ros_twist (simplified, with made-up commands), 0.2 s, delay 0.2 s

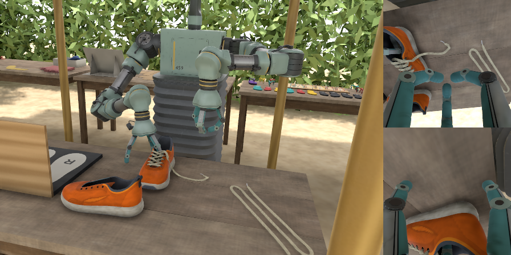R 400 -87 25, 8 16 -98, -54 84 9, 142, tips 0 -82 147, 71 41 147, -71 41 147. L 487 154 185, -1 0 -100, -36 93 0, 16, tips 0 16 133, 14 -8 133, -13 -8 133. Base. Camera 1478 313 535, -93 -19 -32, -22 97 5

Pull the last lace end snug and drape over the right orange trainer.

right_twist: {linear: {x: 0.000, y: 0.000, z: 0.000}, angular: {x: 0.00, y: 0.00, z: 0.00}}
right_gripper: {position: 0.133}
right_thumb: {thumb_x: 0.000, thumb_y: 0.000, thumb_z: 0.000}
right_index: {index_x: 0.000, index_y: 0.000, index_z: 0.000}
right_middle: {middle_x: 0.000, middle_y: 0.000, middle_z: 0.000}
left_twist: {linear: {x: -0.028, y: -0.003, z: -0.218}, angular: {x: 0.00, y: 0.00, z: 0.18}}
left_gripper: {position: 0.014}
left_thumb: {thumb_x: 0.000, thumb_y: 0.000, thumb_z: 0.000}
left_index: {index_x: -0.002, index_y: 0.005, index_z: -0.001}
left_middle: {middle_x: 0.000, middle_y: 0.000, middle_z: 0.000}
cmd_vel: {linear: {x: 0.000, y: 0.000}, angular: {z: 0.00}}
